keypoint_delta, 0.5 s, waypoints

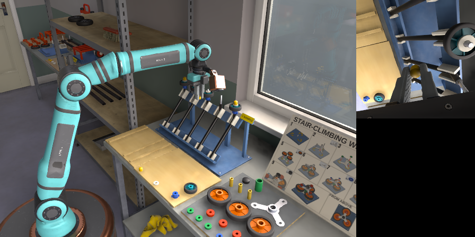R 88 653 1366, 0 100 0, 79 0 61, 16. Base. Camera 924, -1 49 87, 100 2 0

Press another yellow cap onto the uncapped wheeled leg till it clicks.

R553471565514500511488499491 B500500500
